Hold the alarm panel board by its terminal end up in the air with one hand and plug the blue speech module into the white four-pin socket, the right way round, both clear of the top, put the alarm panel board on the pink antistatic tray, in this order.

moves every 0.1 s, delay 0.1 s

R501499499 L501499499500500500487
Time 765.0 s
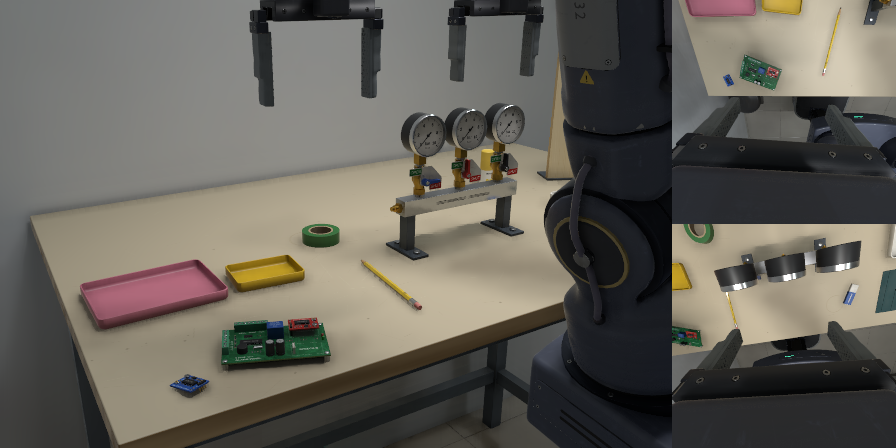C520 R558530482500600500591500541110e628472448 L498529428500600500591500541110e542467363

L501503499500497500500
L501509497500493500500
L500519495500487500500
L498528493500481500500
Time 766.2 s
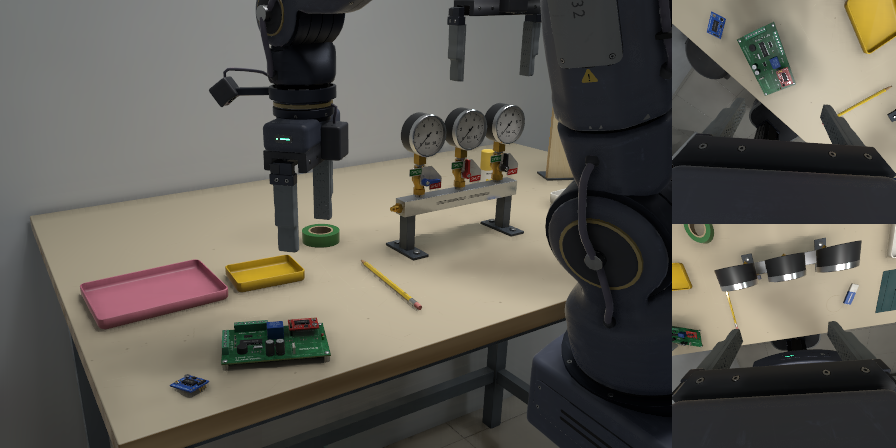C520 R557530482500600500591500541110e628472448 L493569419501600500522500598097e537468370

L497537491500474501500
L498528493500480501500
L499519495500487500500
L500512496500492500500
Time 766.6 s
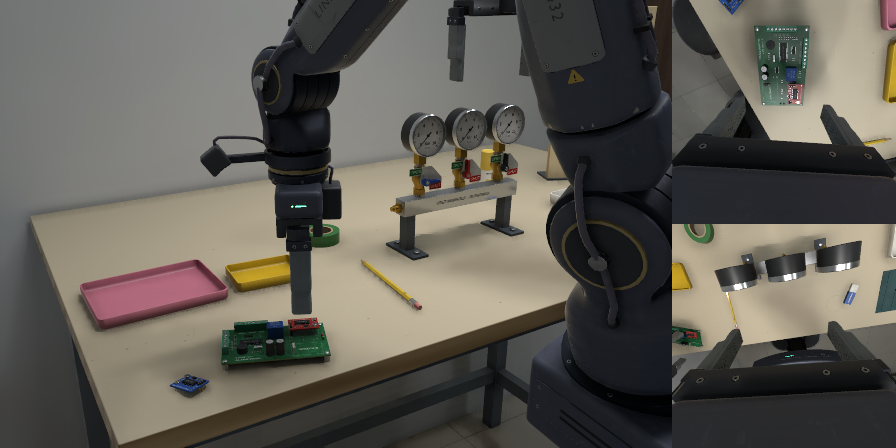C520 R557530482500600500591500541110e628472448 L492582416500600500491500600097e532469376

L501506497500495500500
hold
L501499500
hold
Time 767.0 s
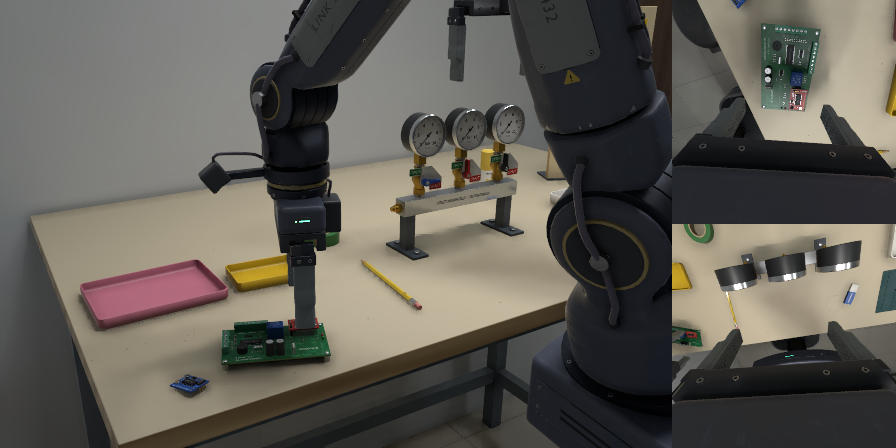C520 R557530482500600500591500541110e628472448 L491584415500600500487500599097e531470376

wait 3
L502498499
hold
hold
L502499500
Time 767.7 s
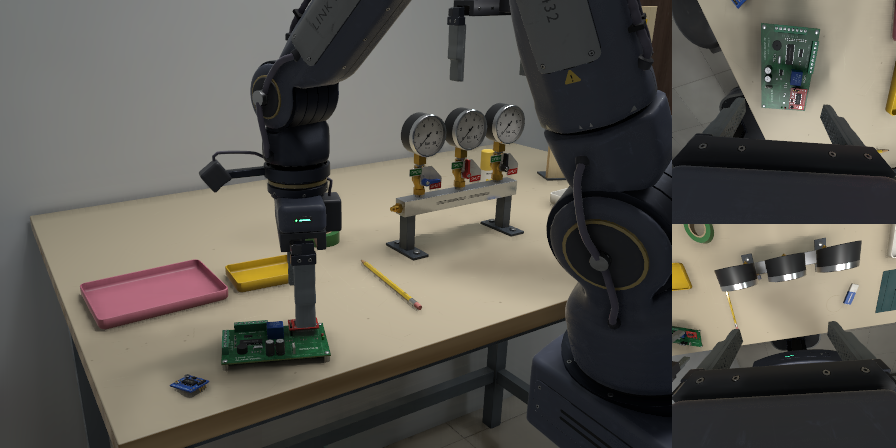C520 R557530482500600500591500541110e628472448 L492584415500600500487500599097e531470376

hold
L501501500
L500511500501500501500
L500520500
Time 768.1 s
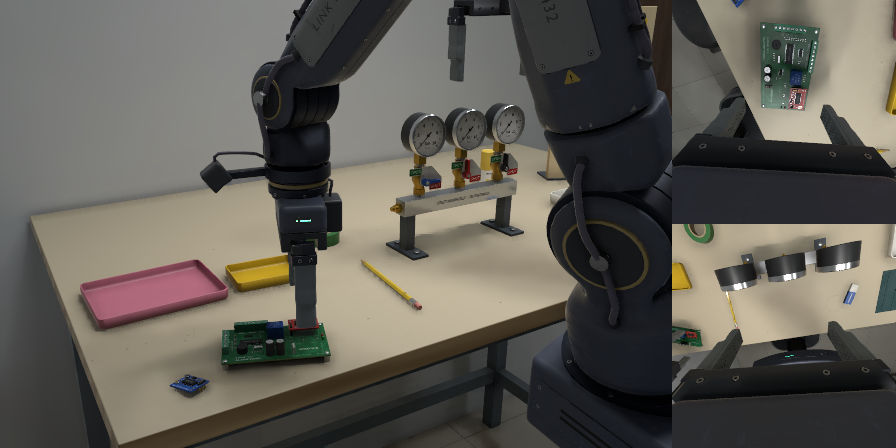C520 R558530482500600500591500541110e628472448 L492586415500600500487500599097e530470377

L500524500
L501523499500499500500
L501519499
L501515499
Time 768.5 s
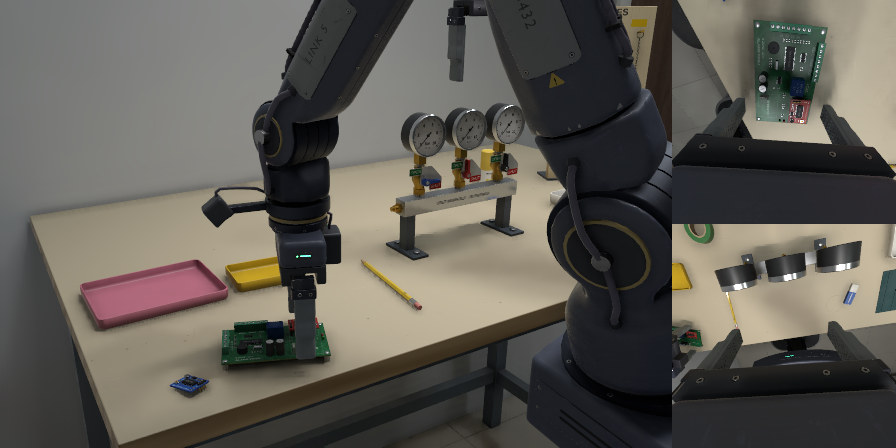C520 R557530482500600500591500541110e628472448 L491595415500600500486500599097e524473383

L501509499
hold
hold
L501498500500500500460
L501499500500500500460
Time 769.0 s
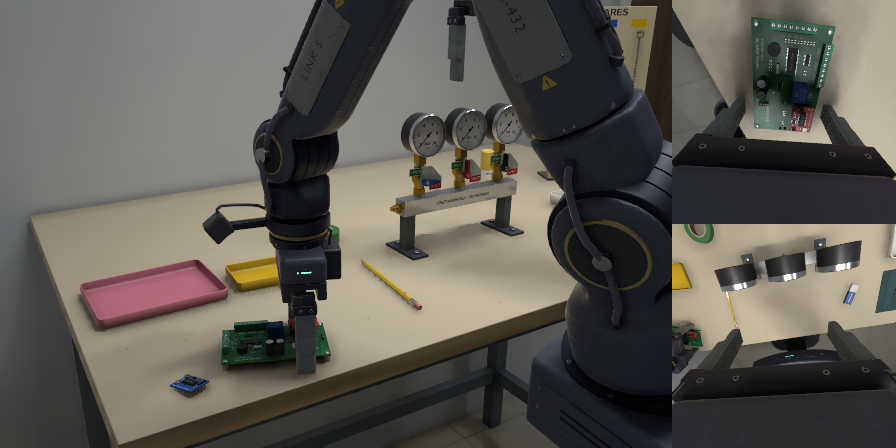C520 R558530482500600500591500541110e628472448 L491598415500600500486500599097e523474384

L501499500500500500460
hold
L502499500500500501460
L501499500500500501490
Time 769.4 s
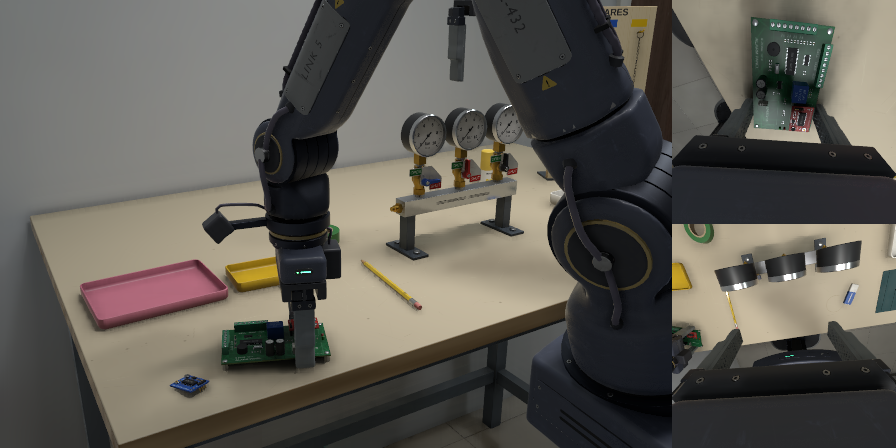C520 R557530482500600500591500541110e628472448 L491598415500600500486500599074e523474384

L501499500500500500490
L501499499500500500490
hold
hold
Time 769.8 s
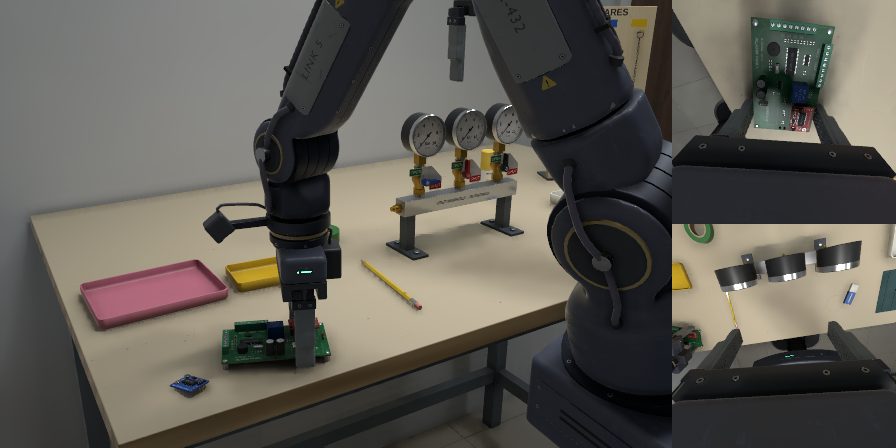C520 R557530482500600500591500541110e628472448 L491598415500600500486500599074e523474384

L501499500
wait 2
R501500499500501501460 L501497500
R498502496499504504460 L501486499
R494505491497509508460 L501474499500502500500
R488509485496514512500 L502468500500512500500
R483512481496519516460 L503470500500522500500
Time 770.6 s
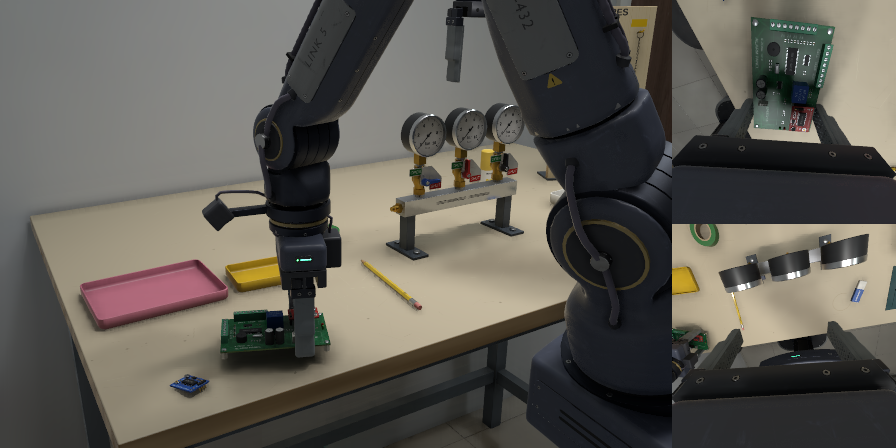C520 R555532480493600497594508533095e631470447 L491591415500600500489500599074e528471379

R481514479496521520460 L504476500500529500500
R480513479497522521463 L505482500500532500500
R480513480499522522500 L505486500500533500500
R478514480501522523500 L504488500500534500500
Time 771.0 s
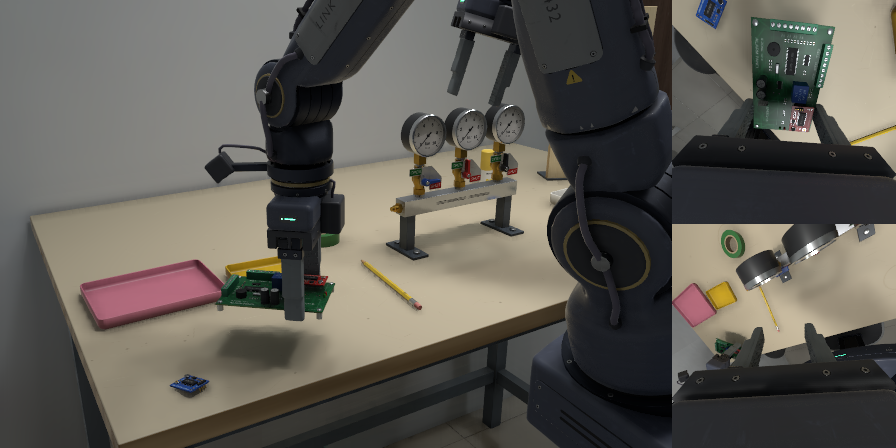C520 R547538472465594499594535503037e639467442 L493582416500600500531500595074e533469374

R478516479503518524500 L504490500500533500500
R476519476504514526500 L504490500500534500500
R475520475505507529500 L504490500500533500500
R475521474506500529500 L504491500500532500500
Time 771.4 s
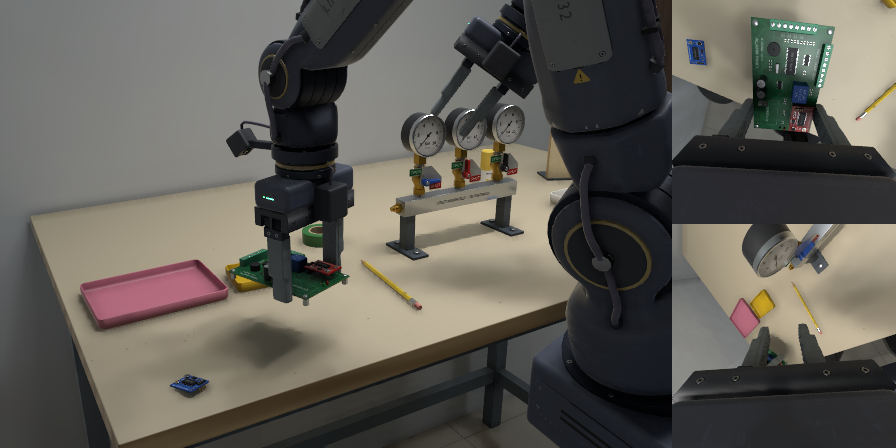C520 R537545463436576513574565484036e641465435 L494578416500600500572499570074e535468372

R478522474506492528500 L505492501500532501500
R480522475505486526500e476519551 L505492501500533501500
R482520476502481525500e474528564 L505491501500534500500
R484518475500478523500 L504492500500533500500
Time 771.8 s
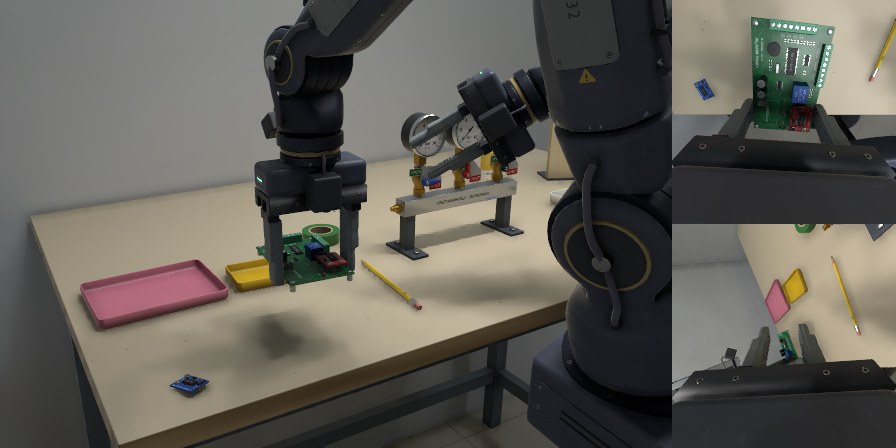C520 R527554453411546508546589497036e631472451 L496575416500600500596500529074e537468370

R486517474498477522500 L504492500500533500500
R488517475497476521500 L505492500500533500500
R489516477496477520500 L505491500500534500500
R491514480496480518500e477552539 L505492500500532500500
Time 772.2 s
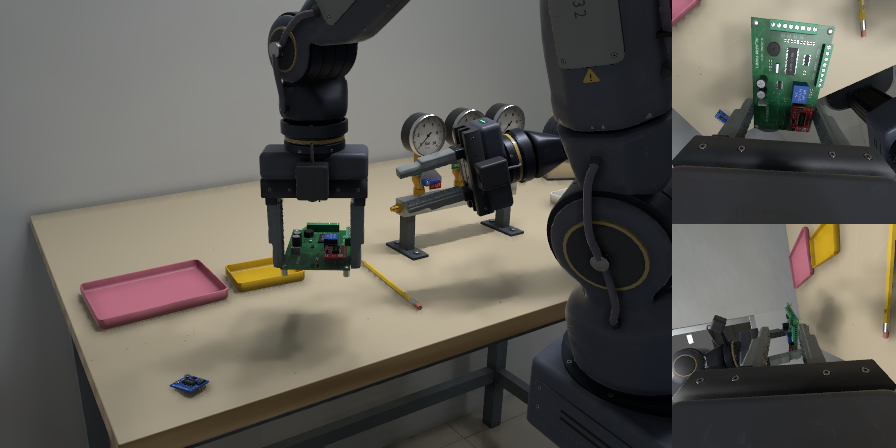C520 R521562443404517477517598504036e620492475 L497572416500600500598500482074e539468368

R494510485496485513500 L504493500500528500500
R497508490497490508500 L503494499500523500500
R500503495499495504500 L503495499500516500500
R501501498 L503497500500509500500
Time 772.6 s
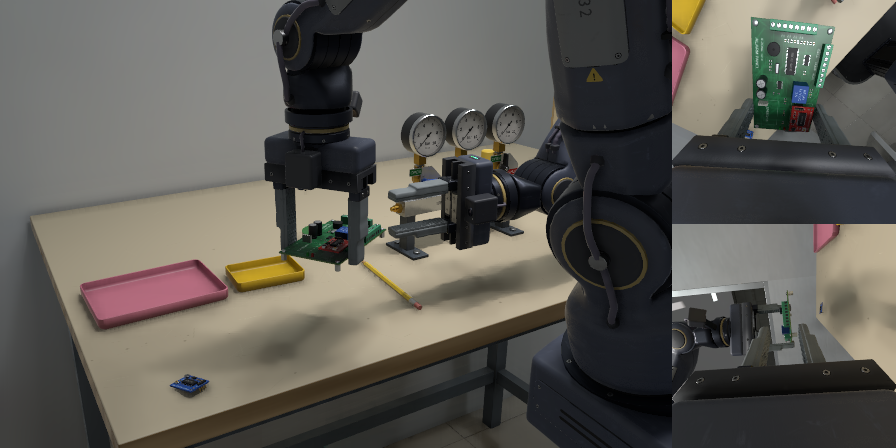C520 R518566438409501459501600500036e615503481 L498570416501600500585499447074e541467367

L502498500
L501499500501501500500
hold
L501499499500500500500
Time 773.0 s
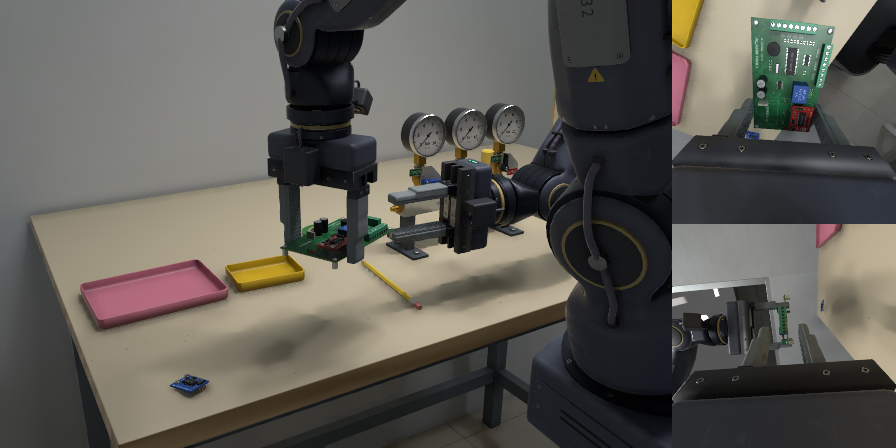C520 R518566437409500459500600500036e615503481 L498569417501600501582500442074e541467367

hold
hold
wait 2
R502499499
R503498499
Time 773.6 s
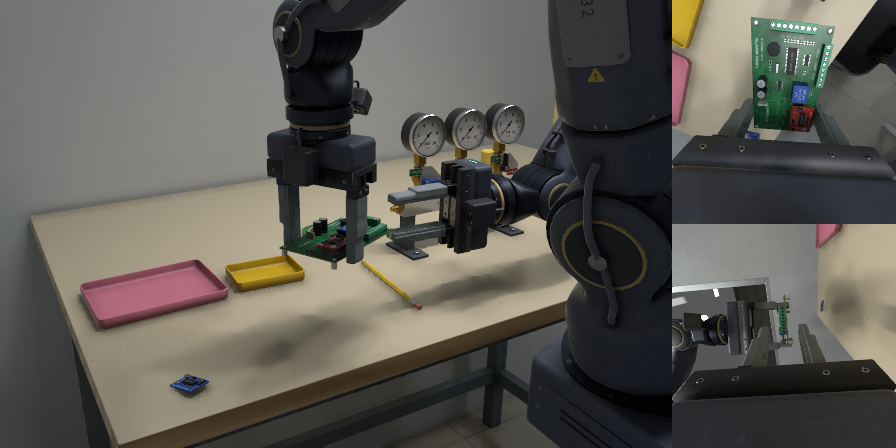C520 R518566437409500459500600500036e615503481 L498569416501600500582499442074e541467367

hold
hold
hold
R493500496
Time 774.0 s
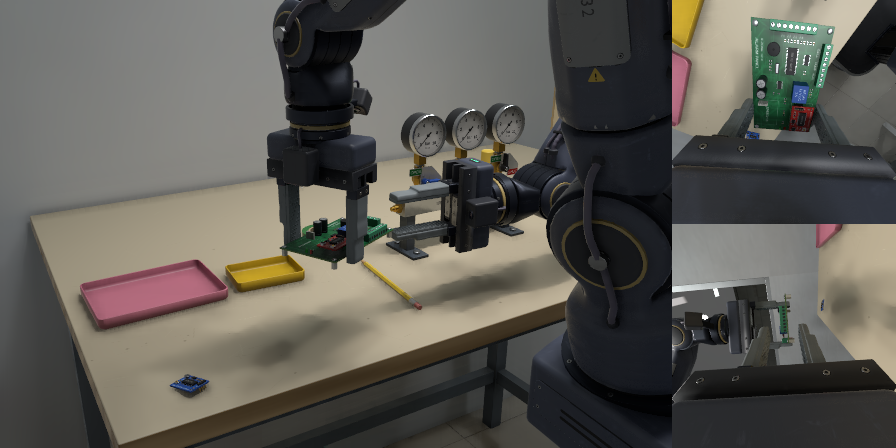C520 R519566437409500459500600500036e615503481 L498569416501600500582499442074e541467367

R484500493
R479500490
R479500490
R479499490
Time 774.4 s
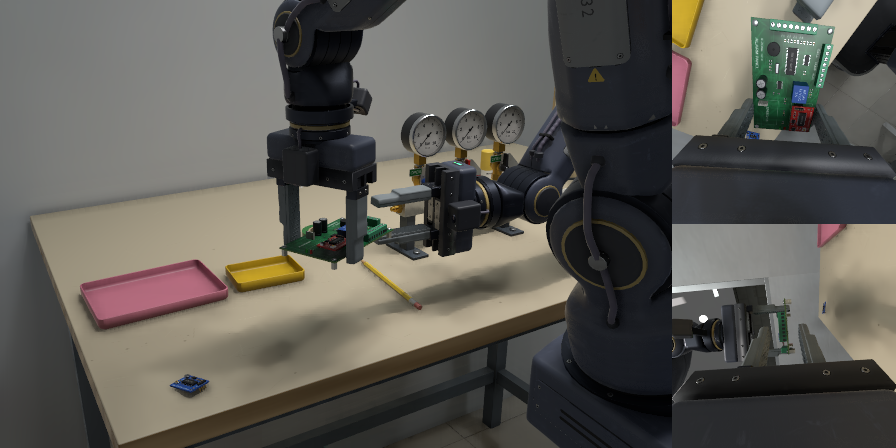C520 R511566434409500459500600500036e609506479 L498569416501600500582499442074e541467367

R480499491
R483499491
R487500493
R493499496e493500493
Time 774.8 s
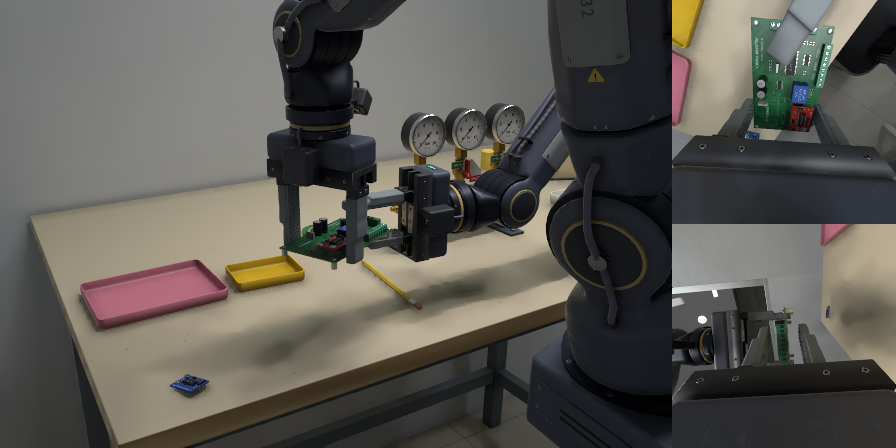C520 R503566430409500459500600500036e604508476 L498569416501600500582499442074e541467367

Re497499496
R501499499
R501499499500500500464
hold
hold
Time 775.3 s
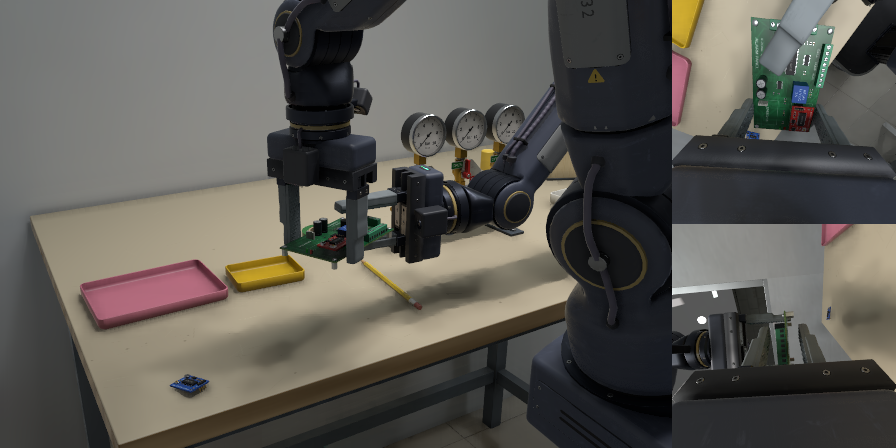C520 R502566430409500459500600500036e604508475 L498569417501600500582499442074e541467367

hold
hold
R502500500
hold
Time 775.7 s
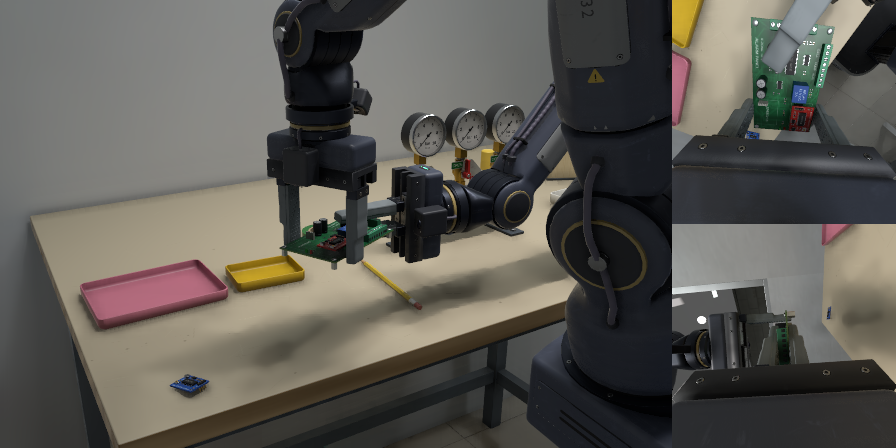C520 R502566430409500459500600500011e604508475 L498569416501600500582499442074e541467367

hold
L502499500500500500518
hold
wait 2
L501498499
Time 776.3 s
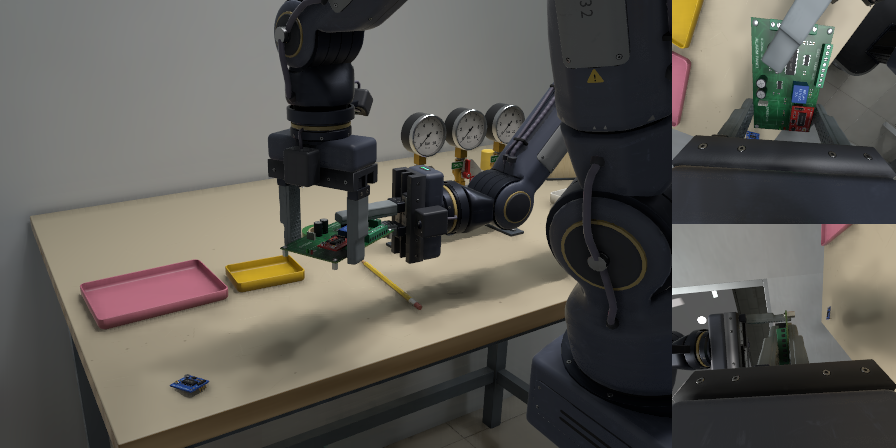C520 R502566430409501459500600500011e604508475 L498569417501600500582499442088e541467367

hold
L501492499
L501481500
L496475496499494501500
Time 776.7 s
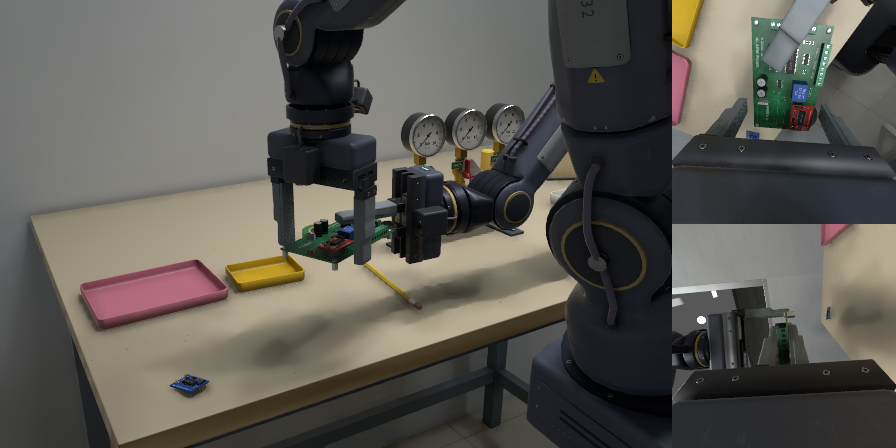C520 R502566430409501459500600500011e604508475 L498567416501600500582499442092e542467365

L487478490495483503500
L480486485492474504500
L477493483490470504500
L476498481489468503500
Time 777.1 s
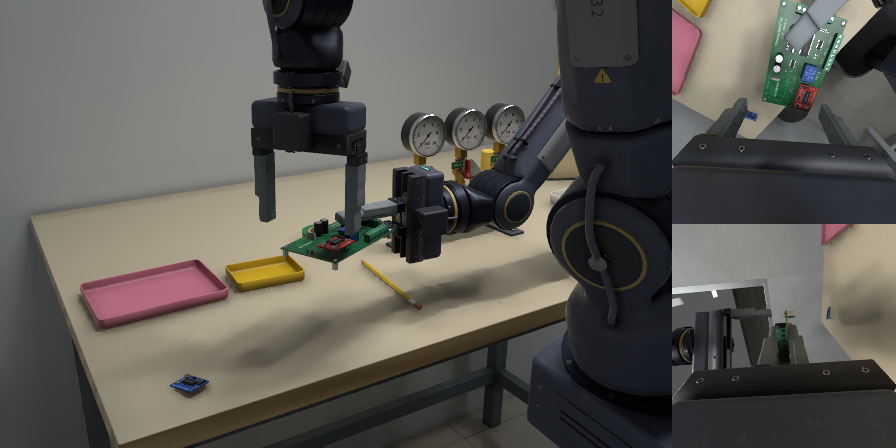C520 R502566430409500459500600500011e604508475 L492560413498600492594499465092e541467366

L476499481489467502500
L477500482489468501460
L478502482489469500460
L479508482489469499460
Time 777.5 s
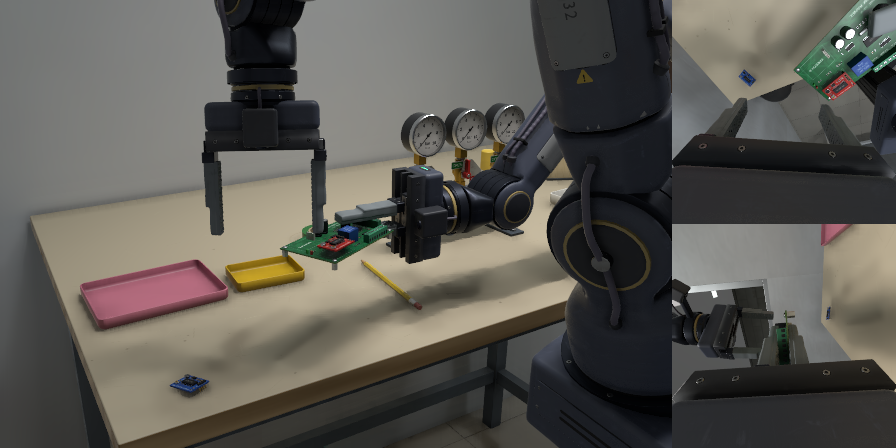C520 R502566430409501459500600500011e604508475 L482560405504597476599499511092e533469374

L479514482489468497500
L481524483490469496463
L482535485491472495500
L484543487492474495500e458530523
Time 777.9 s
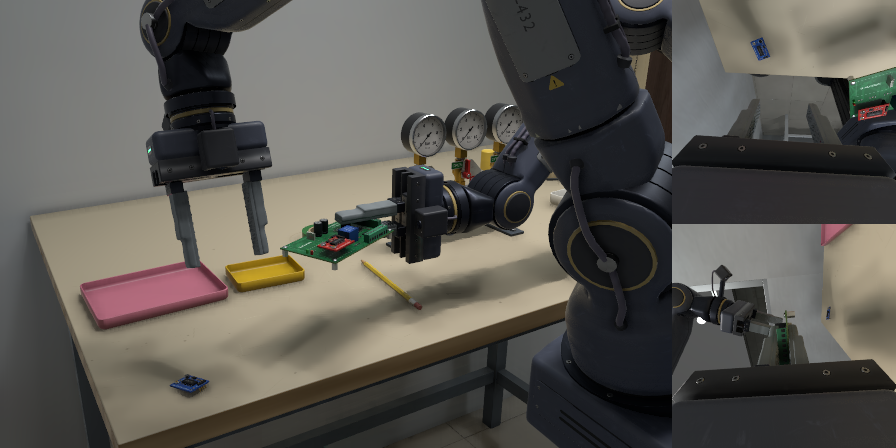C520 R502566430409501459500600500011e604508475 L473568398522592467584499554045e518477385

L485546489494477496500
L489540491496481497500
L493528494497487497500
L497516497499492498500
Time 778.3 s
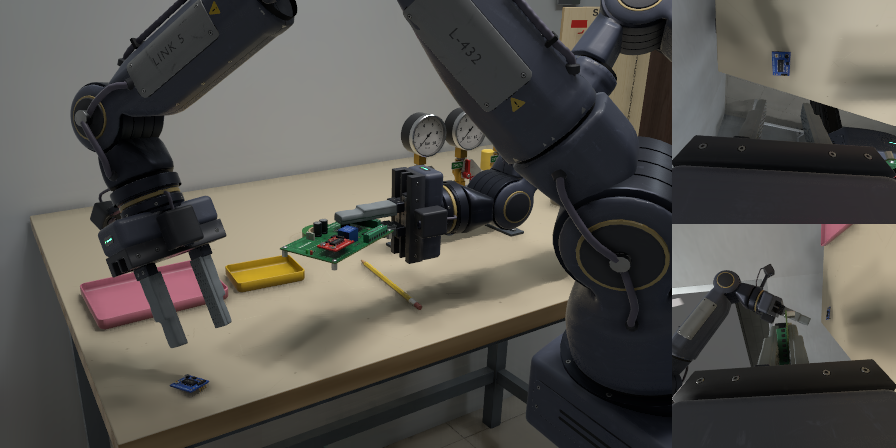C520 R502566430409501459501600500011e604508475 L467585394538587469563500577044e504489391

L499506498
hold
hold
hold
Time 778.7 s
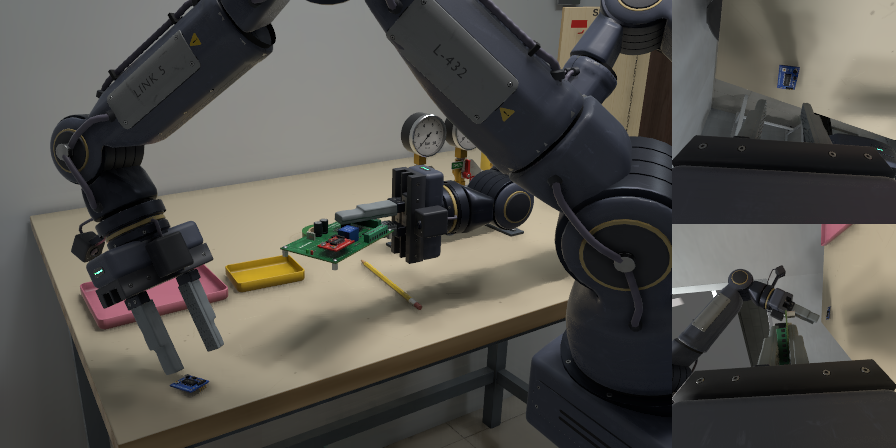C520 R502566430409500459500600500011e604508475 L466588393541586470560499580044e503491391

L500507502500502501494
L499515503499503501500
L499517503499503500500
L500514501500502500500
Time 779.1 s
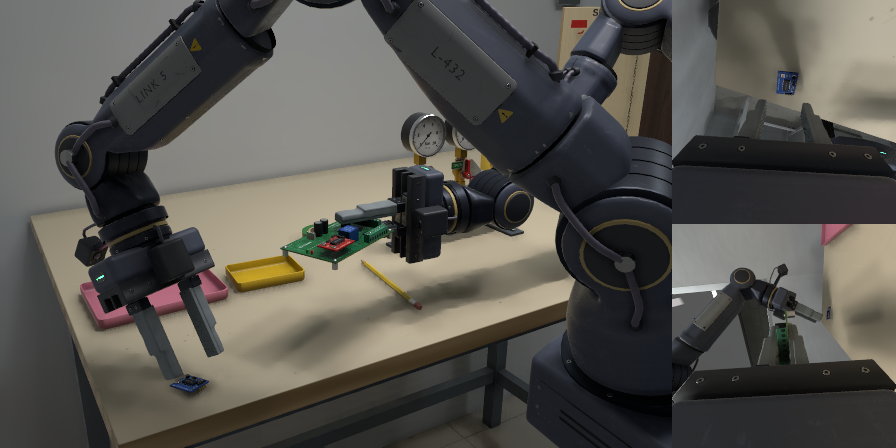C520 R502566430409501459500600500011e604508475 L466592394539586469562500579039e501493393

L501511500
L501508499
L501504500
hold
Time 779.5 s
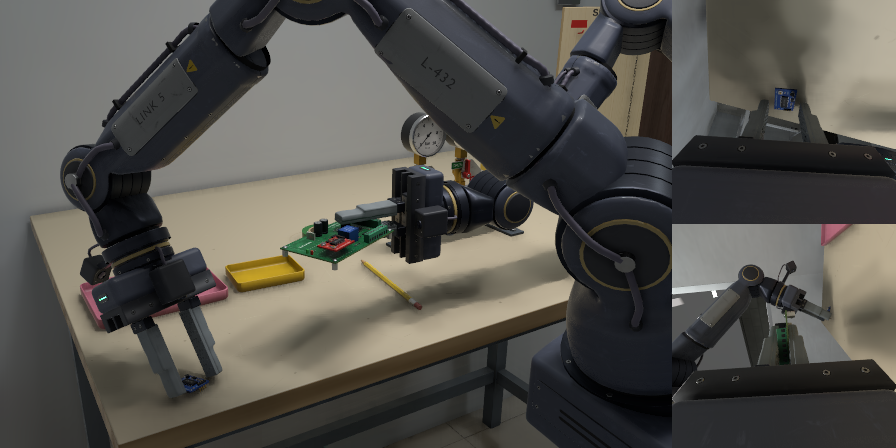C520 R502566430409500459500600500011e604508475 L465597394539586468563500578038e499495394

L501500500500500500488
hold
hold
hold
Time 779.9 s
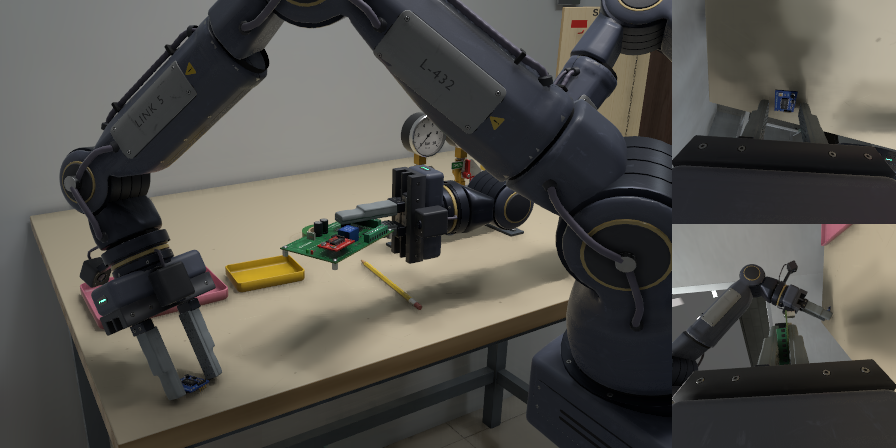C520 R502566430409500459500600500011e604508475 L465597394539586468563500578035e499495394

L501500499500500501500
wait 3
L501500499500500500474
hold
hold
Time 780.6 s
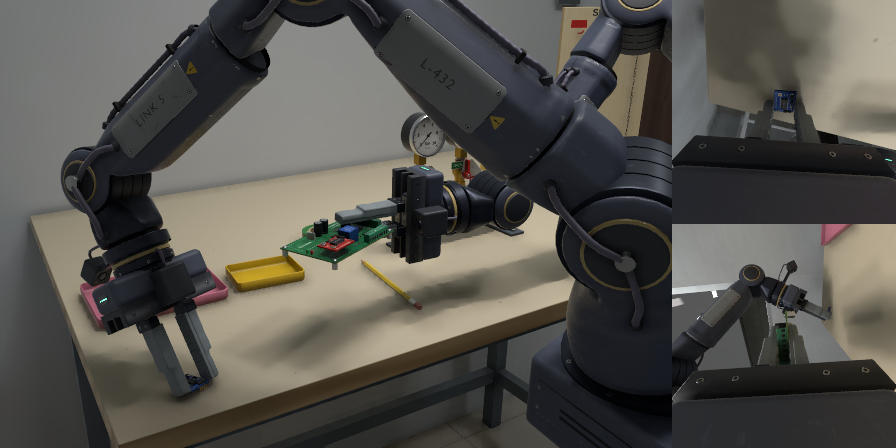C520 R502566430409500459500600500011e604508475 L465597394539586469563500578026e499495394

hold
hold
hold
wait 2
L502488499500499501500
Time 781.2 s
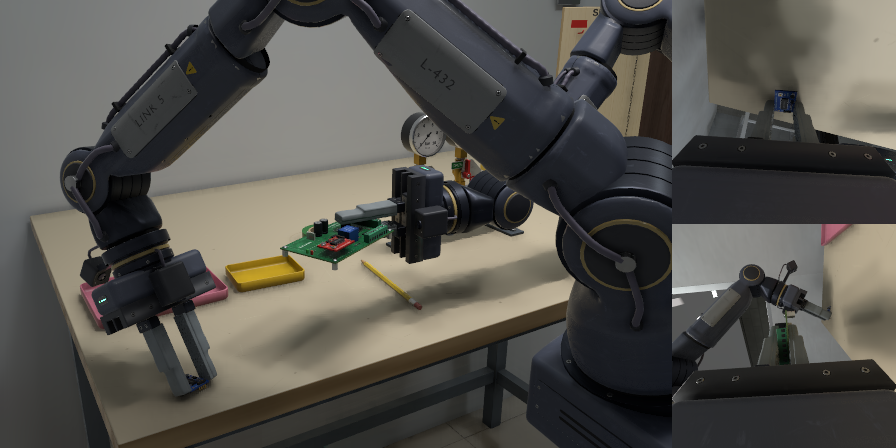C520 R502566430409500459500600500011e604508475 L465597394539587469563500578024e499495394

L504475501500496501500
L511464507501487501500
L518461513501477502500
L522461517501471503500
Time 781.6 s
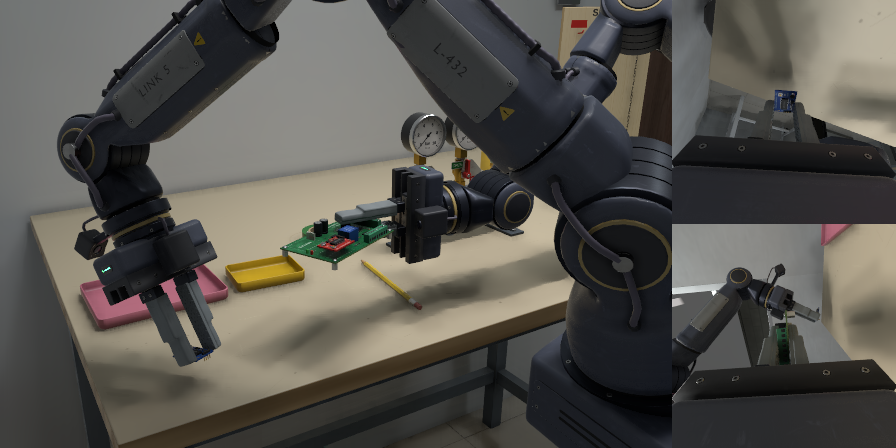C520 R502566430409500459500600500011e604508475 L469585397542588476548501587024e506488391

L524464518501469502500
L523466518501469502500
L523465518501468503500
L522467518501469503500
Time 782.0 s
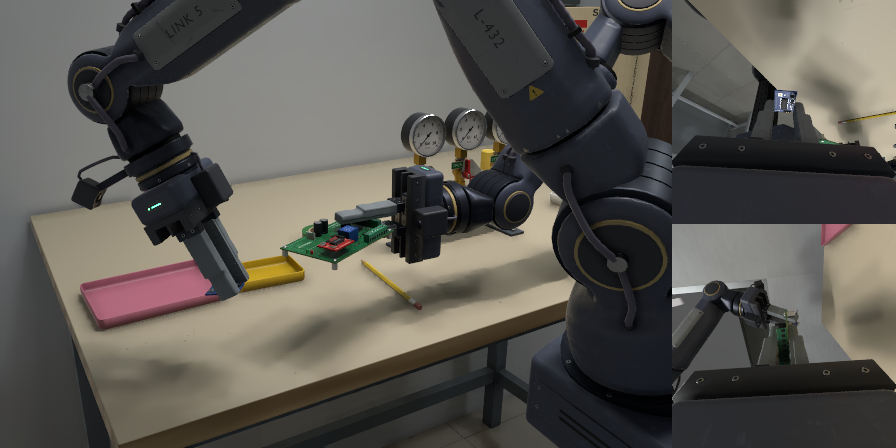C520 R502566430409500459500600500011e604508475 L478570405544590497505501600024e517478385

L521469518500469503500
L521474518499468503500
L521479518499468503500
L520486517499468503500
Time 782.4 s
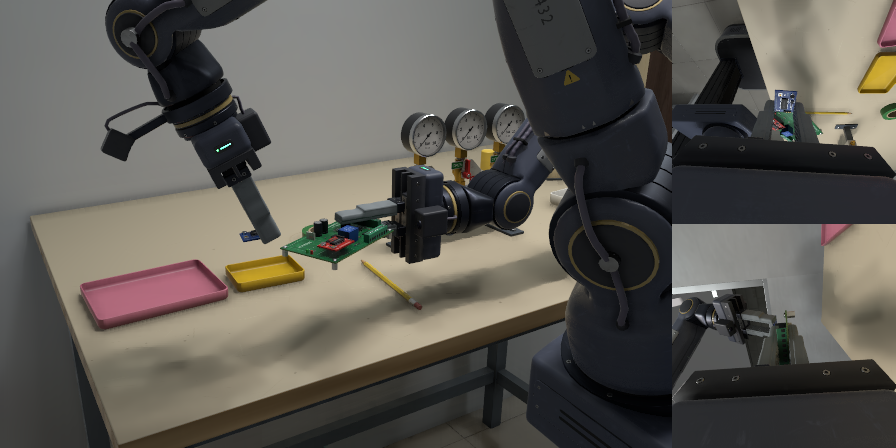C520 R502566430409500459500600500011e604508475 L486559413537592514461501592024e529470377

L520491517499468503500
L520496516499470502500
L518500514499472502500
L513507510499480502500
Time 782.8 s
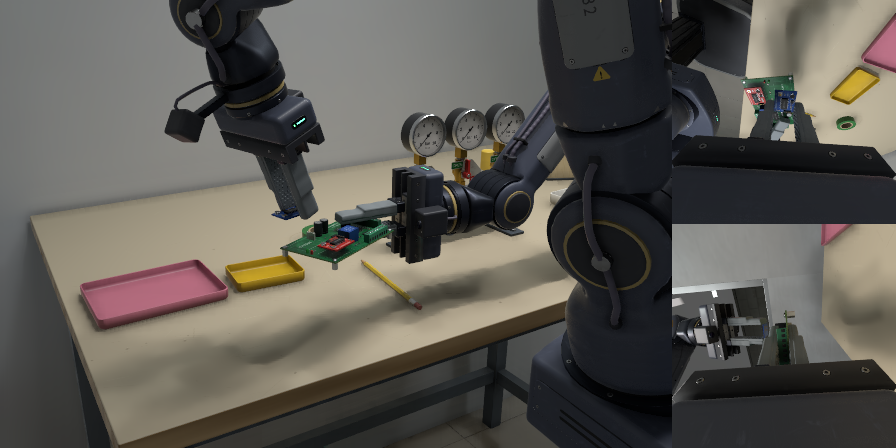C520 R502566430409500459500600500011e604508475 L493558420525593526426501567024e539467368

L508512505499487501500
L504510502
hold
hold
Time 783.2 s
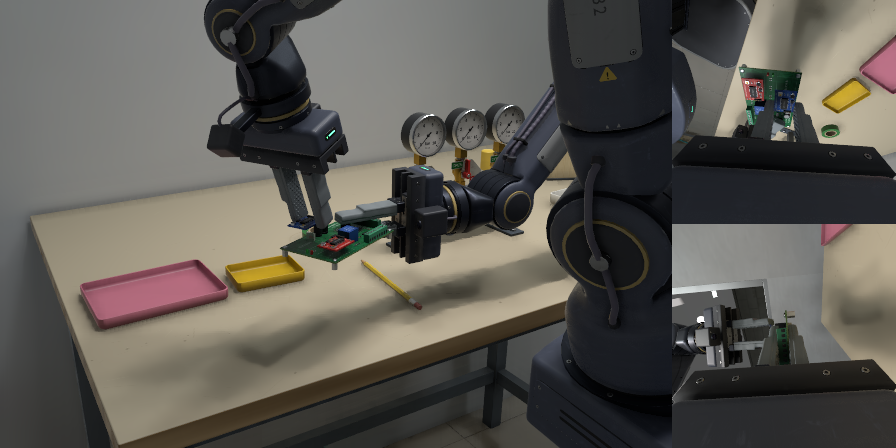C520 R502566430409501459500600500011e604508475 L495561421521594528419501558024e540467367

hold
L501502499500500501500
L501505499499500502500
L501506499
L501504500
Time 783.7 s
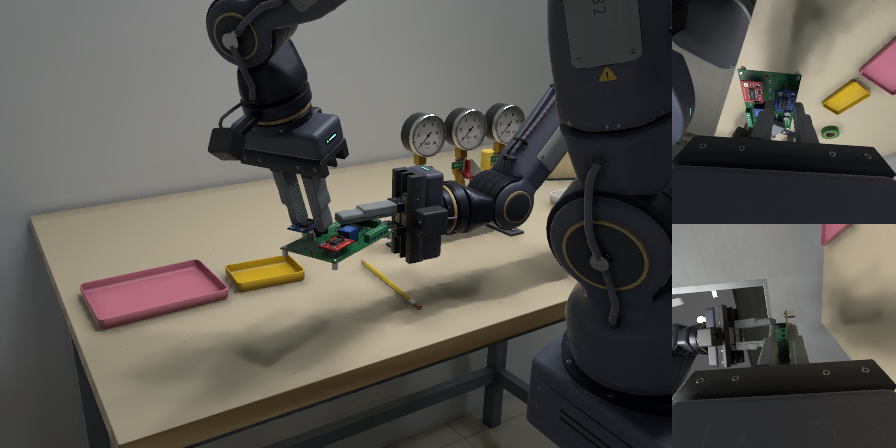C520 R502566430409500459500600500011e604508475 L495563421520594527419500558024e540467368

L501504500501500499500
L501504499
hold
hold
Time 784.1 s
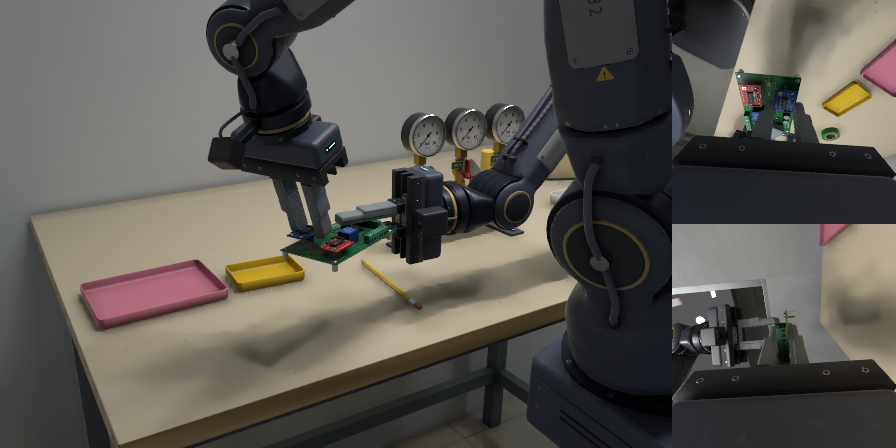C520 R502567430409501459501600501011e604508475 L495565421520594528419500558024e539468369

hold
L502502499501500500500
L502504499
L502506499501500499500
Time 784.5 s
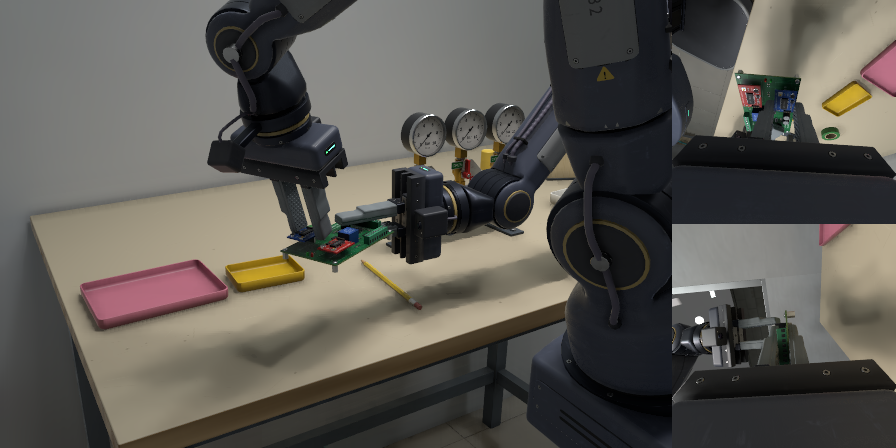C520 R502567430409502459502600501011e604507475 L495565421520593529419499558024e539468369

L501507499501500499500
L501507499501500499500
L501506499
L502505499
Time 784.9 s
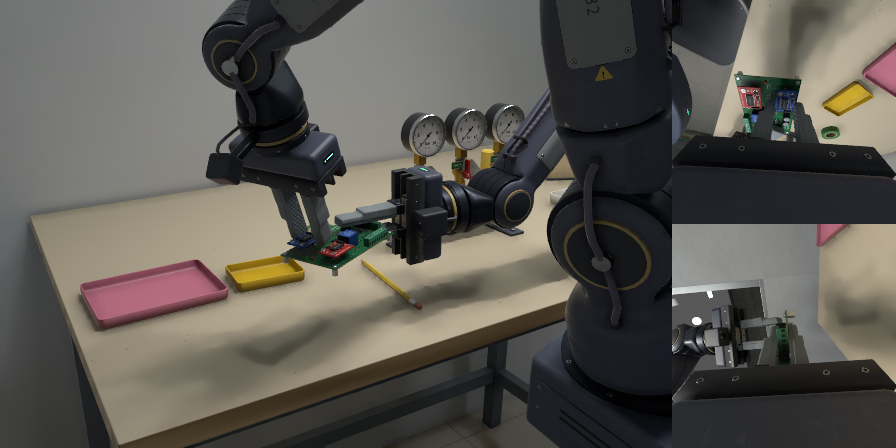C520 R502567430409503459502600502011e604507475 L495567421522592531419500558024e538468370

hold
L502500499498500501500
L501496499497500502500
L502494500497500502500
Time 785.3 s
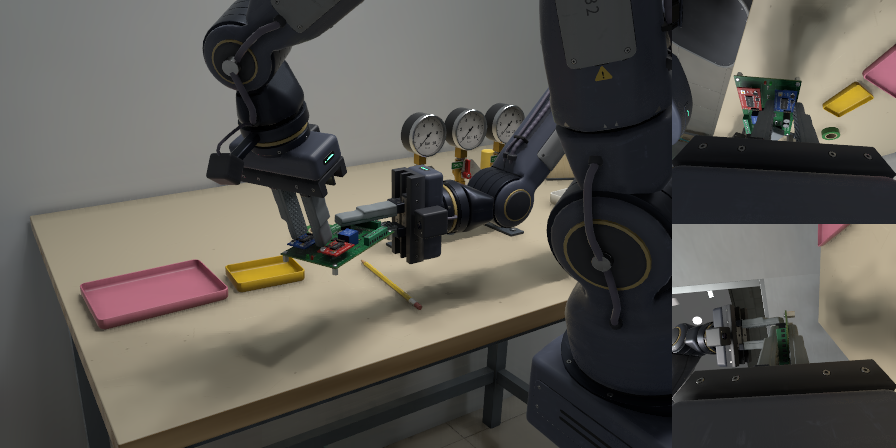C520 R502566430409502459502600501011e604507475 L495566421521593530419500558024e538468369

L502493500497500502500
hold
hold
hold
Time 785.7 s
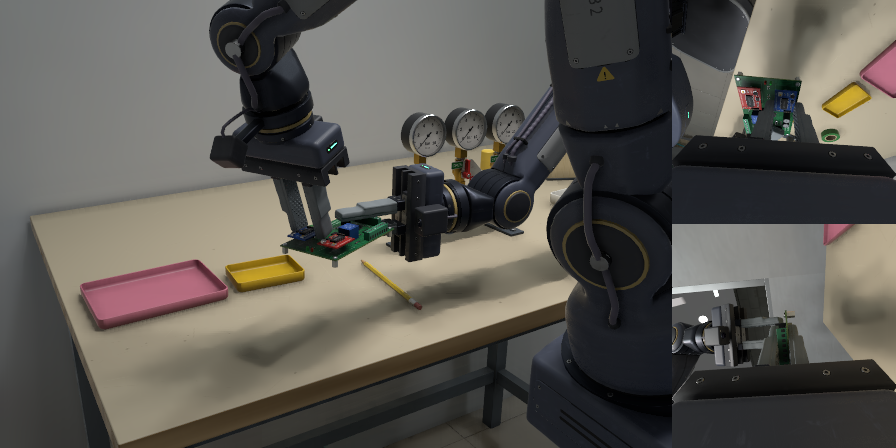C520 R502566430409499459500600500011e604508475 L495565421519594527419500558024e539467368

hold
L502499499
L502500499500500500510
L501500500500500500508
L501500500
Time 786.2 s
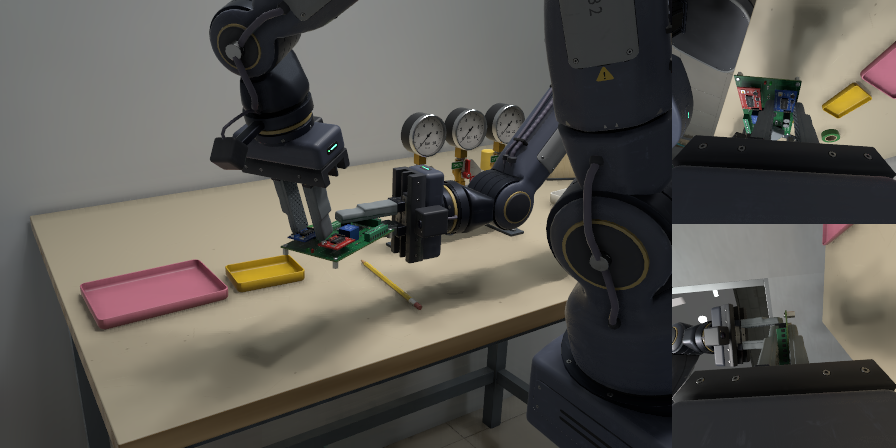C520 R502566430409500458500600500011e604508475 L495565421519594527419500558024e539468368

hold
L501498499
L500494498
L499489496
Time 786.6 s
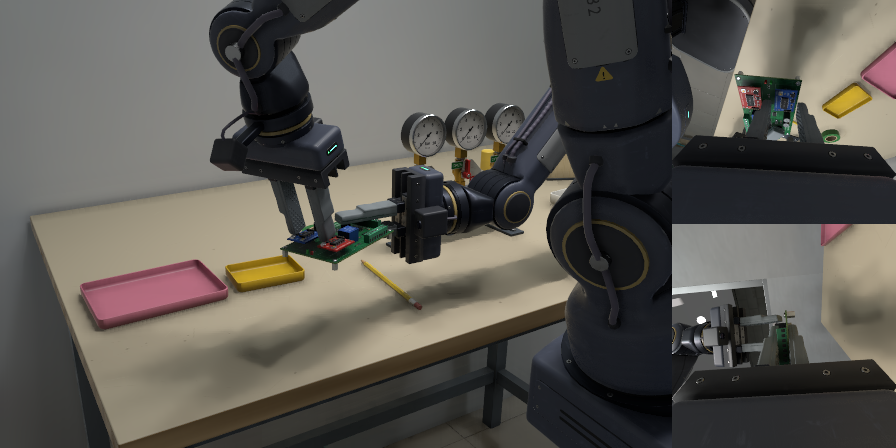C520 R502566430409501459501600500011e604508475 L495565421520594527419500558032e539467368

L500488496
L500490496500500501540
L502494497496500503540
L504498496492500506540
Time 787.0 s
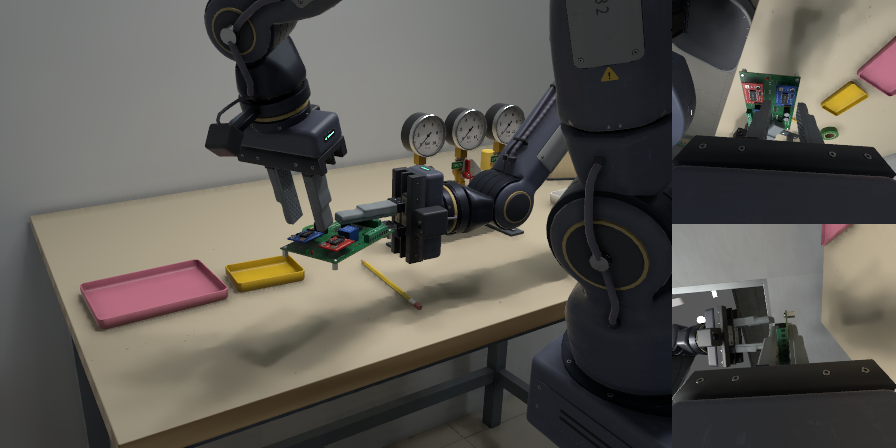C520 R502566430409501459500600500011e604508475 L494561420519595527419500558032e541467366

L506500496490500507540
L506501495490500507540
L505500495491500507535
L505500494491500508500
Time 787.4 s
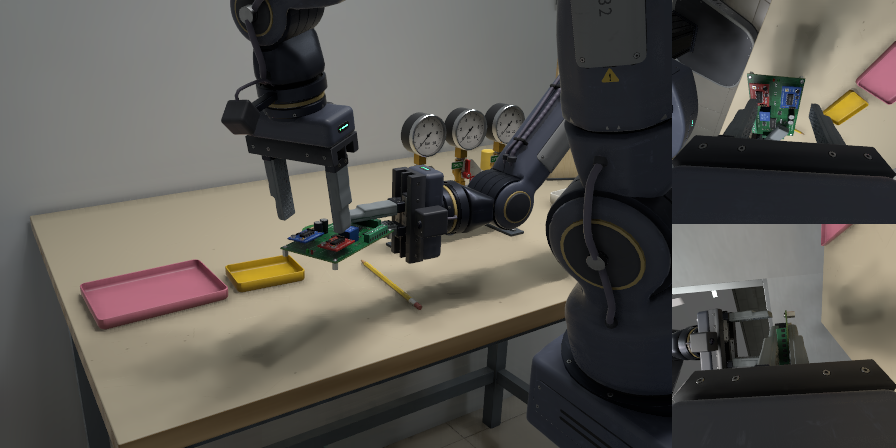C520 R502566430409500459500600500011e604508475 L496561418510599513419500558080e543467364

L506500495490500508500
L506501496490500507500
L504506497494500504500
L502512498
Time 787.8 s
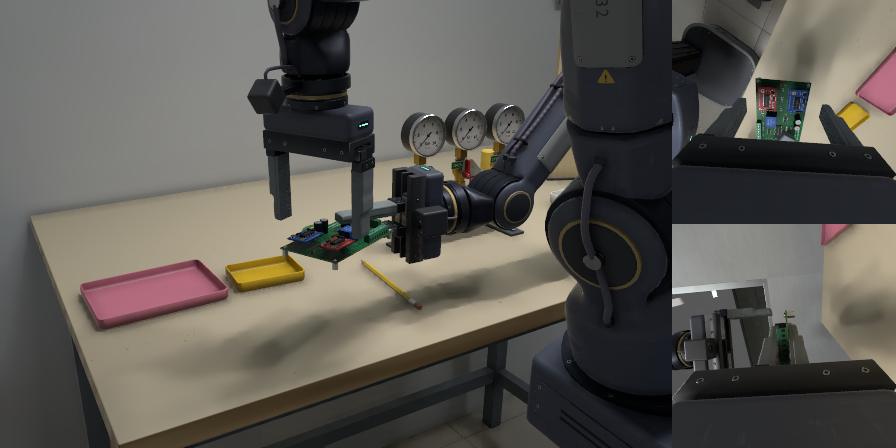C520 R502566430409500459500600500011e604508475 L498562416499600499419500558094e543467364

L501516499
L502515499
L502508499
hold
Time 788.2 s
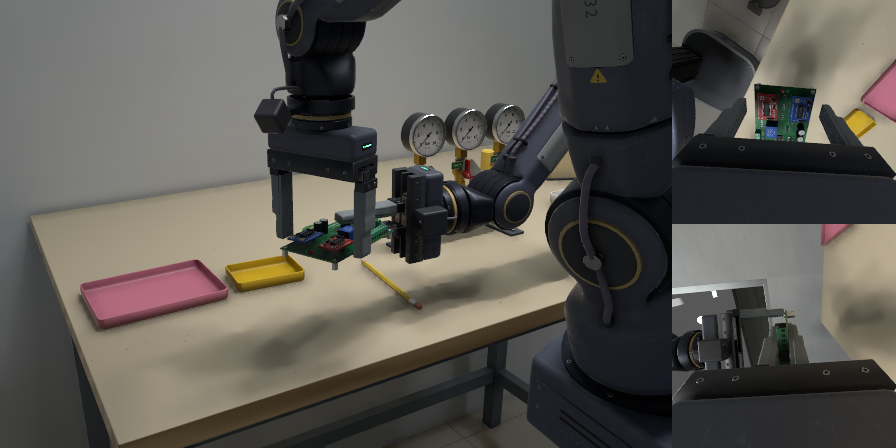C520 R502566430409501459500600500011e604508475 L498568416499600499419500558094e541467366

hold
L501499500500500500460
L501499500500500500460
L501499500500500500460
